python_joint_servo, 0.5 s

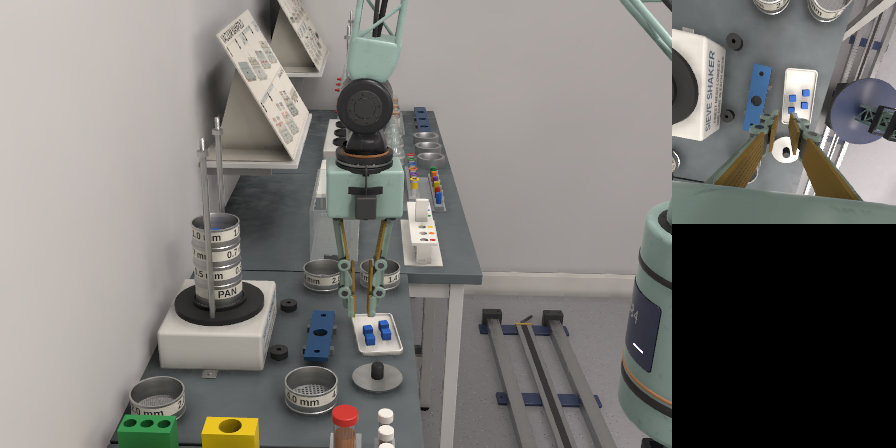R joints 2 40 132 0 8 84, 595 -18 91, 0 0 -100, -100 -7 0, 21. Torso joints 150. Camera 594 1161 703, 3 -93 -37, -100 -4 0
arm.servo_j([0.031, 0.696, 2.300, -0.002, 0.142, 1.472])
arm.gripper.move(0.021)
torso.move(0.150)

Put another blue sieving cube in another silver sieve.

arm.servo_j([0.032, 0.728, 2.334, 0.045, 0.078, 1.413])
